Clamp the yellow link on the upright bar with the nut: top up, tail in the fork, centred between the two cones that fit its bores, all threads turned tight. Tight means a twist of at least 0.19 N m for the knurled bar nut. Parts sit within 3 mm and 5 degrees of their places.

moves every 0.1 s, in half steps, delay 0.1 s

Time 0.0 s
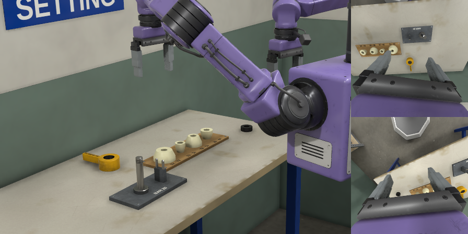C518 R576610662500600500421500439094e656549685 L480594640500600500421500439094e503548560

hold
B501500496
B504500487
B507500473
L500500506 B511500458
R503502505 B515499446
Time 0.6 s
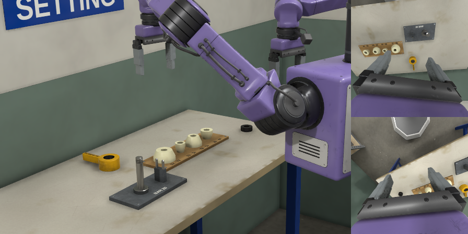C518 R579610665500600500417500444094e661549684 L482593651500600500417500444094e500548569

L503500505 B518499436
L504500505 B520499429
B521499423
B522498420
L502500501 B522498419
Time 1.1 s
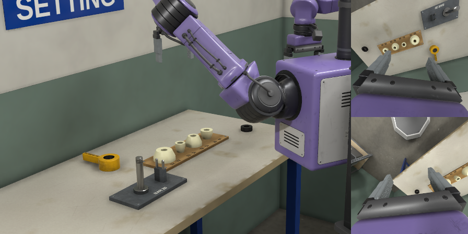C518 R595610679500600500407500464094e677549679 L497594687500600500407500464094e496547599

B522498422
B520498427
B518499434
B516499444
L499498496 B513499455
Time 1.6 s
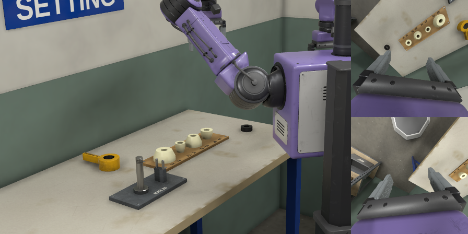C518 R618610690500600500400500492094e698549666 L526594725500600500400500491094e502547645

B509499467
L496500497 B505500482
R496498497
L495498493
hold
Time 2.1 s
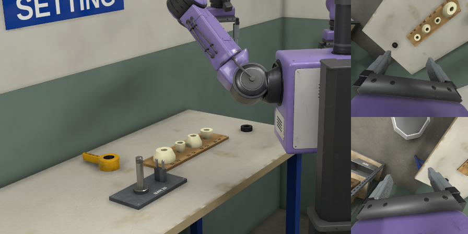C518 R623610692500600500400500498094e702549663 L534594732500600500400500498094e504547654

hold
hold
hold
L500500500
hold
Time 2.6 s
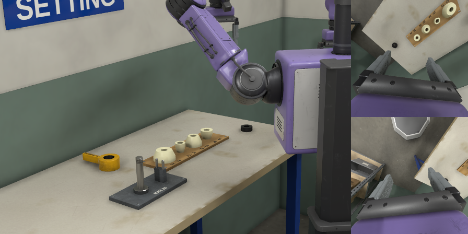C518 R623610692500600500400500498094e702549663 L533594732500600500400500498094e504547653

hold
hold
hold
E506499
E528494
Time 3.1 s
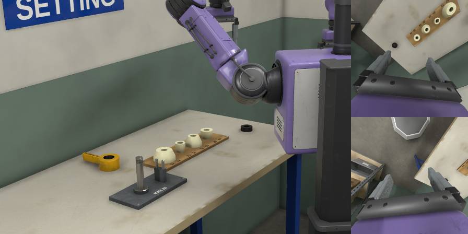C518 R623610692500600500400500498094e702549663 L533594732500600500400500498094e504547653

E561488
E596481
E621476
E632474
E625475
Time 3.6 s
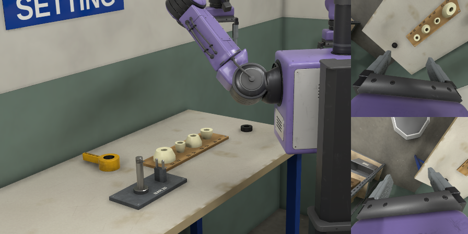C518 R623610692500600500400500498094e702549663 L533594732500600500400500498094e504547653

E602479
E566486
hold
hold
hold
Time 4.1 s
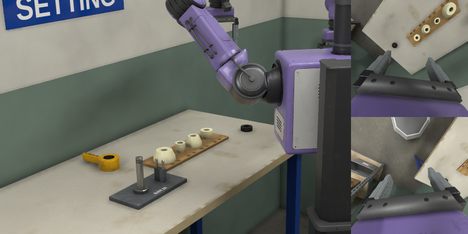C518 R623610692500600500400500498094e702549663 L533594732500600500400500498094e504547653

hold
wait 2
L493520493500496500482
L481542487500492500500
L465576476500486500500
L452602468500480500500e439536470
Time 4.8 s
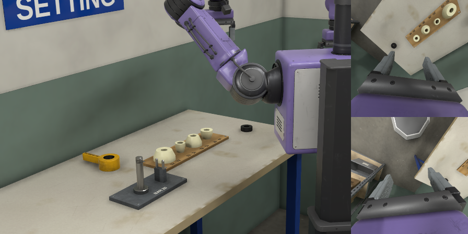C518 R623610692500600500400500498094e702549663 L532597731500600500400500495076e503548652

L445622461500478500500e431548466
L440632457500478500500e428556465
L440636457500478500500e433560464
L441638456500478500500e437562466
L443640457500476500500e442564467
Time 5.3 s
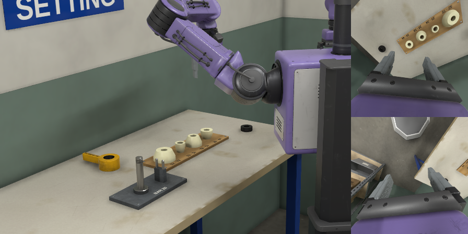C518 R623610692500600500400500498094e702549663 L521620723500600500402500481076e491556646

L447640460500476500500e447566471
L449642463500476500500e454568476
L456640465500478500500e461564483
L463630472500478500500e471556491
L472614478500478500500e480542497
